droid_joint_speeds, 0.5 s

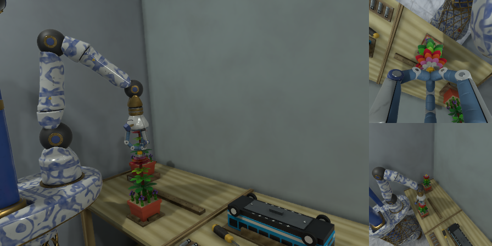R joints 35 0 -5 131 0 49 -118, 291 -196 301, 0 0 -100, 22 98 0, 1, tips 0 -10 132, 6 4 133, -8 4 133. Torso joints 578. Base. Camera -500 -929 599, 83 53 -18, 53 -85 -6

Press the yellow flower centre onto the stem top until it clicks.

[0.00, 0.02, 0.00, 0.02, 0.00, -0.03, 0.00, 1.00, 0.000, 0.007, -0.004, -0.007, -0.003, -0.005, 0.007, -0.004, -0.005, 0.000, 0.000, 0.000, 0.000]
